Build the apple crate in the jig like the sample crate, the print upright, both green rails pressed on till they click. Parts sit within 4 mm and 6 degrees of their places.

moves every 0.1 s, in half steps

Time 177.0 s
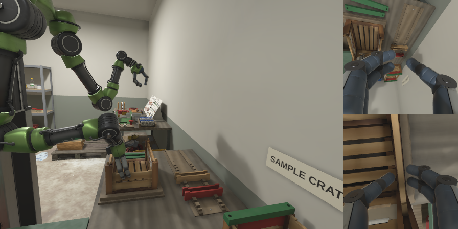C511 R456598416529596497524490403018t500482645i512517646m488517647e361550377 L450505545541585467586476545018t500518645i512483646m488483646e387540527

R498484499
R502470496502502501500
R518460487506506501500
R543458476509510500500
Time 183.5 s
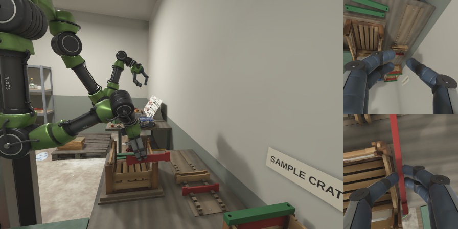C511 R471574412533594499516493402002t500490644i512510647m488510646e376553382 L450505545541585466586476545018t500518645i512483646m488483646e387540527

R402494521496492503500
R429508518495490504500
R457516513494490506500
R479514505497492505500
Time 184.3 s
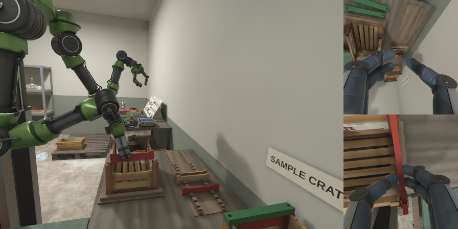C511 R456576416531595498523490403002t500490644i512510647m488510646e365551378 L450506545541585467586476545018t500518645i512483646m488483646e387540527

R498498499500502500500
R498498499498504499500
R498504499499504497500
R498510499500502496500t500526485i500475486m500476487
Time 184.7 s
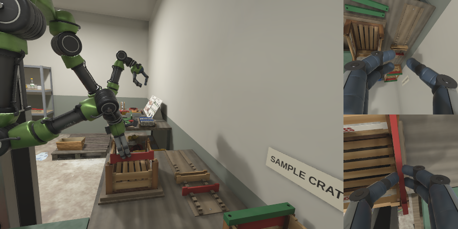C511 R456576416531595497522489403002t500490644i512510647m488510646e365551378 L450506545541585467586476545018t500518645i512483646m488483646e387540527

R496516498501502494500
R495518497502500492500
R493514496
R493510496501500498500
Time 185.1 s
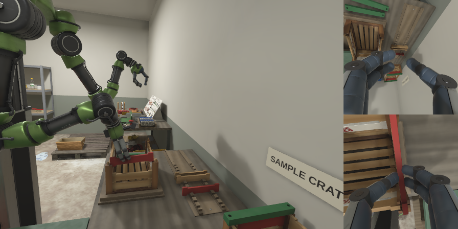C511 R456579416535594498521490403002t500490644i512509647m488510646e361550377 L450505545541585467586476545018t500518645i512483646m488483646e387540527

R496506498499500502500
R498506499498500508500
R500506500497500510500
R501506498498500512500
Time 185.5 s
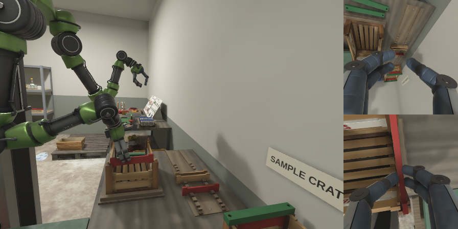C511 R456580416531595496521489403002t500490644i512509647m488510646e363550377 L450506545541585467586476545018t500518645i512483646m488483646e387540527

hold
hold
hold
hold
R496508498
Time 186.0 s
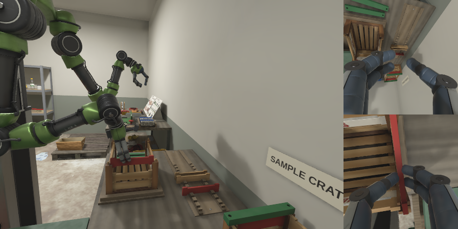C511 R456580416528596496522489403002t500490644i512509647m488510646e365551378 L450506545541585467586476545018t500518645i512483646m488483646e387540527

R496516498
R496528498
R496534498
R498532499
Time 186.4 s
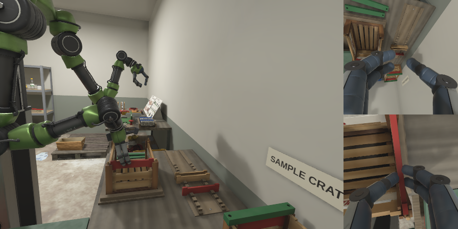C511 R456583416528596496522489403002t500490644i512509647m488510646e364551378 L450506545541585467586476545018t500518645i512483646m488483646e387540527

R498522499
R499512497
hold
hold
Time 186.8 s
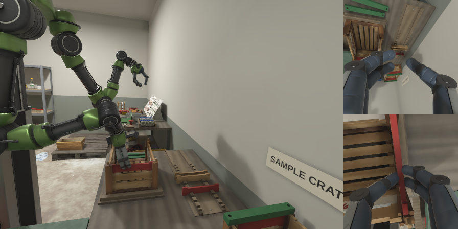C511 R456587416528596496522489403002t500490644i512509647m488510646e363551378 L450505545541585467586476545018t500518645i512483646m488483646e387540527

R498500499
hold
Rt500520490i500480490m500481491
Rt500507497i500493497m500493497
Rt500499500i500501500m500501500
Rt500498500i500502500m500502500
Rt500497500i500503500m500503500
Rt500496500i500504500m500504500
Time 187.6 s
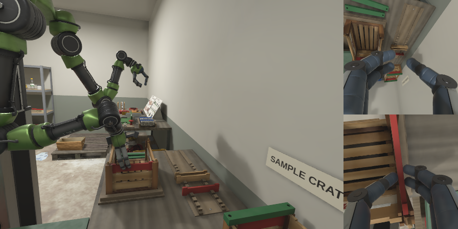C511 R456587416528596496522489403009t500487645i512512647m488513647e363551378 L450506545541585467586476545018t500518645i512483646m488483646e387540527

Rt500494500i500506500m500505500
Rt500496501i500504500
hold
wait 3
R499496497
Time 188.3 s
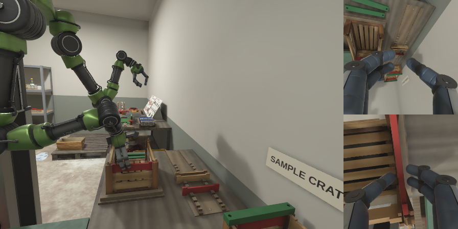C511 R456587416528596496522489403018t500482646i512517647m488517647e363551378 L450505545541585467586476545018t500518645i512483646m488483646e387540527

R497484496
R501468498499500502500
R521458507500498504500
R548456520
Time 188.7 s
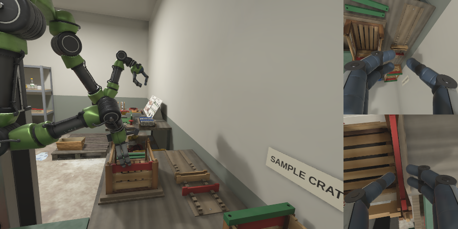C511 R457583416527596496522489403018t500482646i512517647m488517647e366551378 L450505545541585467586476545018t500518645i512483646m488483646e387540527

R580456533500498504500
R602458543500498504500
R615462548500498504500
R622468549500498504500
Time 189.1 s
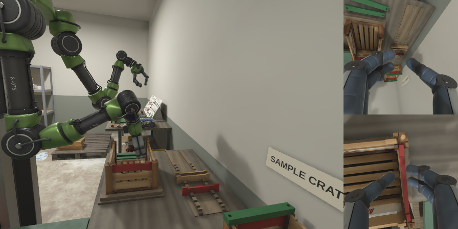C511 R473576423525597496524490403018t500482646i512517647m488517647e387553384 L450506545541585467586476545018t500518645i512483646m488483646e387540527

R623484550500500504500
R622502549502500505500
R619528545
R614548542503500504500
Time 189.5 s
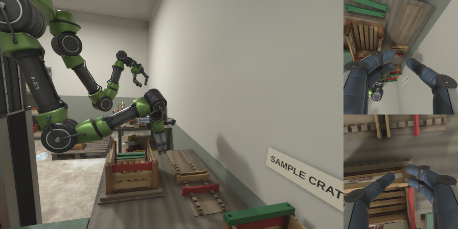C511 R494576432521598496524491403018t500482646i512517647m488517647e410549392 L450505545541585467586476545018t500518645i512483646m488483646e387540527

R609566539503500504500
R605576537503500504500
R601584535
R596588533504500502500
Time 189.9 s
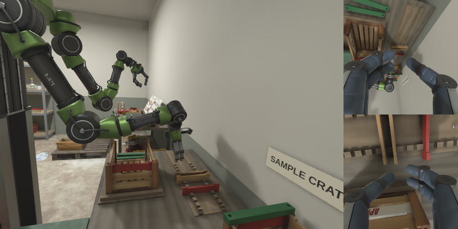C511 R513588439518598496524492403018t500482646i512517647m488517647e426542397 L450506545541585467586476545018t500518645i512483646m488483646e387540527

R580588528504500502500
R564582521
R539572512501500503500
R518558505
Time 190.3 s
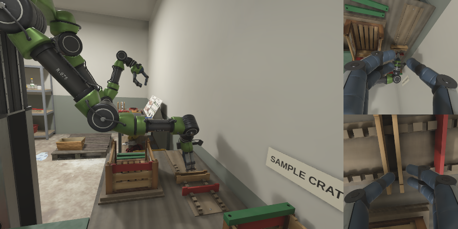C511 R525601444516599498524494403018t500482646i512517647m488517647e440532402 L450506545541585467586476545018t500518645i512483646m488483646e387540527

R503536499
hold
hold
hold
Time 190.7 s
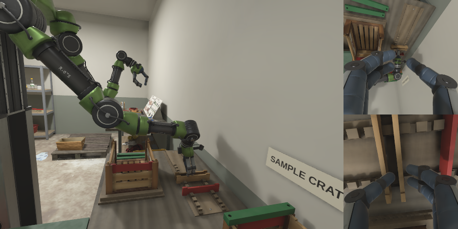C511 R527607444515599497524494403018t500482646i512517647m488517647e442530402 L450505545541585467586476545018t500518645i512483646m488483646e387540527

hold
R499514497502500501500i500499500
R500528496t500506498i500495498m500496498
R500530496t500502500i500498500m500498500
